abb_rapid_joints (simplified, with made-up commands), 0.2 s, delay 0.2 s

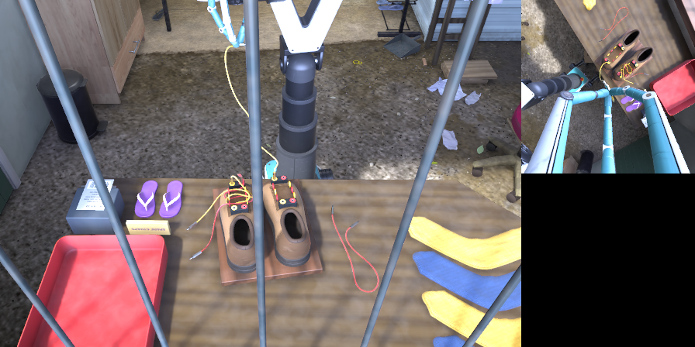R joints 132 66 -92 111 -60 106 -56, 359 -238 1293, 11 14 -98, 32 -94 -9, 1, tips 0 -5 199, 8 5 199, -6 2 199. Torso joints 398. Base. Camera 1298 -304 1835, -69 8 -72, 14 99 -2
MoveAbsJ [132.3,66.1,-91.6,111.3,-59.7,106.4,-56.3], v10, fine, tool0;
g_MoveTo 0.8;
Set_thumb [0.0,-4.9,198.6];
Set_index [7.9,5.2,198.9];
Set_middle [-5.6,2.4,198.6];
Set_torso [398.1];
Set_base [0.0,0.0,0.0];

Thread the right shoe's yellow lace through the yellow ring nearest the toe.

MoveAbsJ [126.2,68.4,-98.8,123.3,-66.6,97.3,-36.9], v300, fine, tool0;
g_MoveTo 0.0;
Set_thumb [0.0,1.0,196.4];
Set_index [-0.8,-0.2,195.5];
Set_middle [1.2,-1.0,195.5];
Set_base [-0.2,0.0,0.0];
